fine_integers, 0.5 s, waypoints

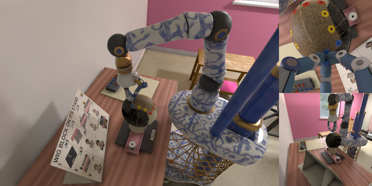R 328 313 326, -13 -12 -98, 62 77 -18, 4, tips 0 -8 146, 9 6 145, -9 6 145. Base. Camera 51 697 823, 37 -59 -71, -84 -55 2
32760,31336,32592,-10203,-28794,2453,421,0,-845,14567,897,576,14534,-925,631,14541,0,0,0

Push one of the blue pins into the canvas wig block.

32461,30878,30469,-10187,-28789,2521,2917,0,1706,12800,-2266,-1242,11775,2247,-1275,11683,69,-53,-2
